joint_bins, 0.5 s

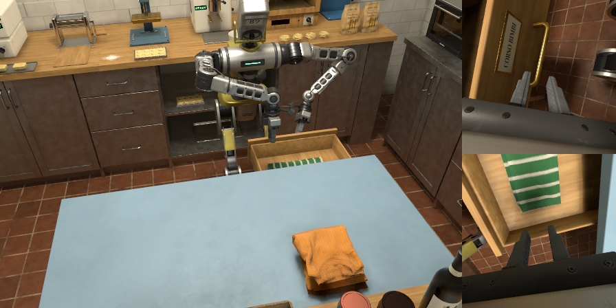R joints 102 9 -107 93 -84 74 -9, 430 18 875, 10 0 -100, 100 1 10, 30. L joints -38 83 -33 139 -36 -29 -163, 235 214 728, 58 -42 -70, -77 -1 -64, 27. Torso joints 343. Base. Camera 1832 -397 1932, -78 12 -62, 18 98 -2

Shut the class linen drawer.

128 128 128 128 128 128 128 70 166 91 82 122 117 105 100 64 128 128 128 128
